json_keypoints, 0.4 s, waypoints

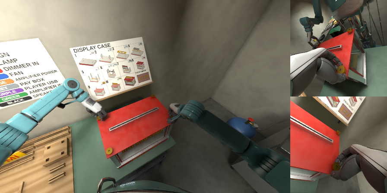R 441 -157 290, 0 0 -100, 99 10 0, 26, tips 14 23 125, 21 66 125, 3 62 125. L 442 268 291, 0 0 -100, 30 96 0, 26, tips 15 -24 125, 22 -67 126, 3 -64 126. Base. Head 0 45. Camera 97 0 804, 71 0 -70, 0 -100 0
{"right": {"points": [441.2, -156.7, 410.0, 418.5, -159.7, 290.0, 464.0, -154.9, 290.0], "thumb": [14.4, 22.8, 124.5], "index": [21.2, 65.5, 125.4], "middle": [3.5, 61.5, 125.0]}, "left": {"points": [442.2, 267.5, 411.3, 448.9, 289.5, 291.3, 435.3, 245.7, 291.3], "thumb": [15.1, -24.4, 124.5], "index": [22.0, -66.8, 125.6], "middle": [3.4, -63.7, 125.6]}, "base": [0.0, 0.0, 0.000], "head": [0.001, 0.780]}

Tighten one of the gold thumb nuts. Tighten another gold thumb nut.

{"right": {"points": [440.8, -156.2, 410.0, 423.4, -180.0, 290.2, 457.1, -133.0, 289.9], "thumb": [15.3, 20.6, 124.5], "index": [21.2, 71.5, 125.4], "middle": [4.4, 75.0, 125.0]}, "left": {"points": [441.4, 267.2, 411.3, 426.8, 292.4, 291.5, 456.4, 244.0, 291.1], "thumb": [15.2, -20.9, 124.5], "index": [21.1, -71.8, 125.6], "middle": [4.4, -72.9, 125.6]}, "base": [-0.3, 0.7, 0.000], "head": [0.003, 0.779]}
